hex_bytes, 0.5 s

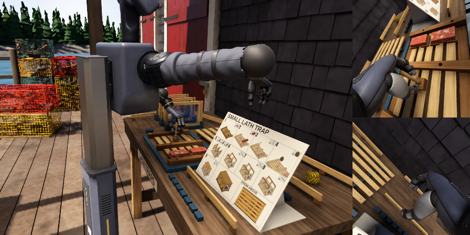R 351 235 1098, -1 100 0, 83 1 56, 58, tips 14 10 124, 24 83 125, 6 83 125, -10 41 66, -21 39 59. L 5 457 1365, 2 100 -7, -82 6 57, 23, tips 15 -28 124, 24 -66 125, 6 -66 125, -10 -40 65, -21 -39 58. Base. Camera 545, 0 27 96, 100 -2 0

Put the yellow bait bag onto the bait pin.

6128F69CC80380190458A8067F380080181C8008008128008008008008008008008167DC4F47FD8097EFC4480080080080080080080080080080080180F802805810800800800
